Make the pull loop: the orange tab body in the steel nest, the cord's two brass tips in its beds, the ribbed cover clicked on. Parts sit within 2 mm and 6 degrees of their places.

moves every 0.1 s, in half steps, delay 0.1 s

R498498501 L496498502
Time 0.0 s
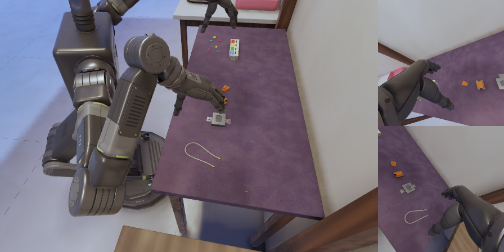C551 R502608350500600500597500524096t515488623i521606624m504606625r487607622l472604602e447609292 L524596439500600500403500476096t515512623i521394624m504394625r487393622l472396602e467567504

B500498496
B500494485
B500489470
B500483455
R497498497 B500478444
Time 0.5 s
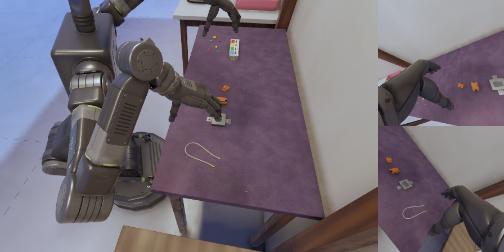C551 R497608338500600500599500516096t515488623i521606624m504606625r487607622l472604602e438609284 L526596425500600500401500484096t515512623i521394624m504394625r487393622l472396602e474567493

B500474434
B499472429
B499472427
B499472427
L498496505 B499474432
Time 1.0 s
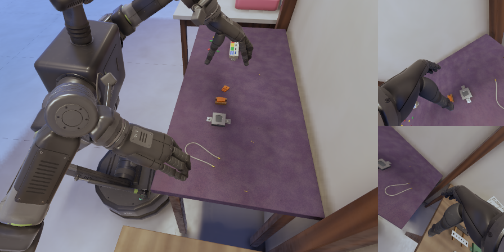C551 R471608297500600500599500487096t515488623i521606624m504606625r487607622l472604602e403609265 L524596373500600500401500513096t515512623i521394624m504394625r487393622l472396602e492567458

B500477440
B500481451
B500486464
B500492479
hold
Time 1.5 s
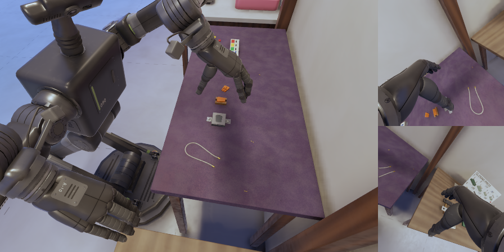C551 R455608281500600500596500474096t515488623i521606624m504606625r487607622l472604602e379609257 L517596348500600501404500527096t515512623i521394624m504394625r487393622l472396602e499567433

hold
hold
hold
hold
hold
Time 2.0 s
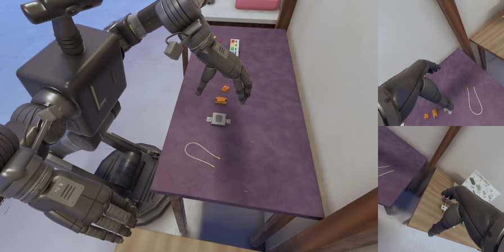C551 R455608281500600500597500474096t515488623i521606624m504606625r487607622l472604602e379609257 L517596349500600500404500526096t515512623i521394624m504394625r487393622l472396602e499567433

hold
hold
hold
hold
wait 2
Li499500500m500513500r500505501
